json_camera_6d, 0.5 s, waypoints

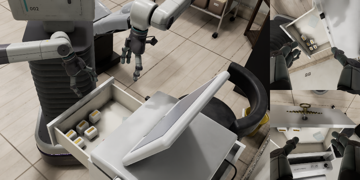R -218 -17 1223, 36 75 55, 52 -65 56, 89, tips 0 -54 145, 12 53 146, -12 53 146. L -17 -82 1035, -20 75 63, 35 65 -67, 90, tips 0 54 145, 12 -53 146, -12 -53 146. Camera 1724, 7 -68 -73
{"right": {"position": [-0.218, -0.017, 1.223], "rotation": [-0.778, -0.087, 0.622, 0.516, -0.652, 0.555], "gripper": 0.089, "thumb": [0.000, -0.054, 0.145], "index": [0.012, 0.053, 0.146], "middle": [-0.012, 0.053, 0.146]}, "left": {"position": [-0.017, -0.082, 1.035], "rotation": [0.915, -0.089, 0.393, 0.352, 0.652, -0.671], "gripper": 0.090, "thumb": [0.000, 0.054, 0.145], "index": [0.012, -0.053, 0.146], "middle": [-0.012, -0.053, 0.146]}}

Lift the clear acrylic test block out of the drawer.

{"right": {"position": [-0.116, 0.045, 1.223], "rotation": [-0.905, -0.026, 0.425, 0.299, -0.750, 0.590], "gripper": 0.090, "thumb": [0.000, -0.054, 0.145], "index": [0.012, 0.053, 0.146], "middle": [-0.012, 0.053, 0.146]}, "left": {"position": [-0.025, -0.085, 1.027], "rotation": [0.862, -0.160, 0.482, 0.465, 0.629, -0.623], "gripper": 0.090, "thumb": [0.000, 0.055, 0.145], "index": [0.012, -0.053, 0.146], "middle": [-0.012, -0.053, 0.146]}}
